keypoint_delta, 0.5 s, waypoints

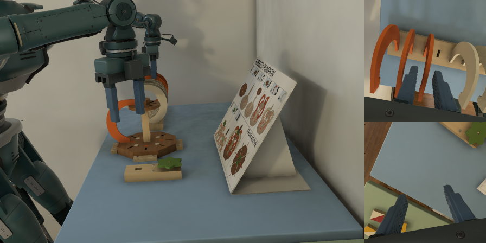R -130 226 831, 0 100 0, 69 0 72, 58. L -131 289 1613, -4 100 -1, 2 -1 -100, 24. Base. Camera 455, -2 29 96, 100 6 0

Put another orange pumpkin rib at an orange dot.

R500500500 L500523499501500500501500500 B500500500
